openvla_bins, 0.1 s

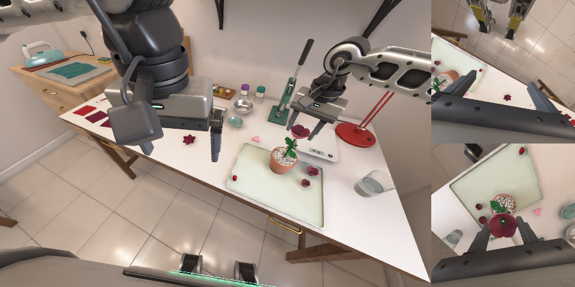R 264 -39 449, 0 66 75, -76 -49 43, 56. L -61 12 250, 0 66 75, -99 -9 8, 110. Base. Camera 1307, 0 -66 -75

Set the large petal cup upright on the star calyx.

128 129 129 128 128 128 124 128 128 128 128 128 128 255 128 128 128
